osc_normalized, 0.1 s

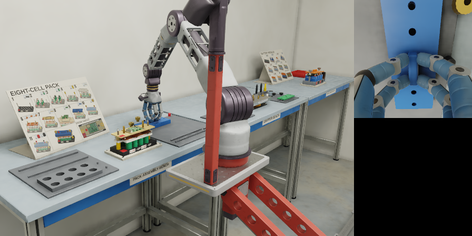R 860 -210 908, 0 0 -100, 100 1 0, 8, tips 18 -11 146, 18 12 146, -18 12 146, -18 -12 146. Base. Camera -374 989 1430, 64 -72 -29, -74 -67 1

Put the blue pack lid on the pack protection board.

[-0.002, 0.013, 0.027, 0.000, 0.000, 0.000, 1.00, 0.000, 0.000, 0.000, 0.000, 0.000, 0.000, 0.000, 0.000, 0.000, 0.000, 0.000, 0.000, 0.000, 0.000, 0.000]
